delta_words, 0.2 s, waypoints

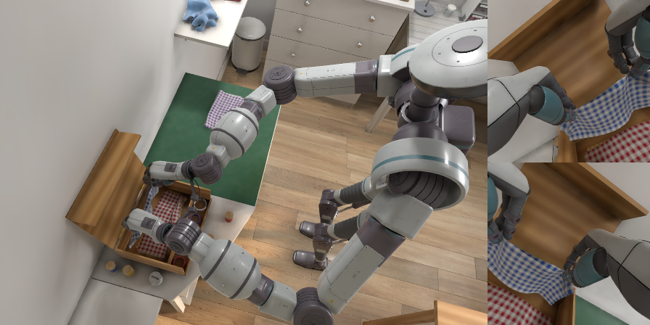R -232 1152 542, -41 91 6, -89 -41 19, 0, tips 23 53 153, 30 74 153, 6 62 155. L -272 1151 376, -39 91 13, 87 41 -28, 0, tips 21 -47 155, 30 -65 156, 6 -61 155. Base. Camera 1328, 8 87 49, 100 -9 0

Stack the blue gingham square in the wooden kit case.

R left 9 down 13 away 3 tipaway 1 tipleft 3 open 1t499508497i500497500m500495498 L left 9 down 14 away 2 cw 1 tipleft 2 open 1t501486496i499507497m500503498 B500500500
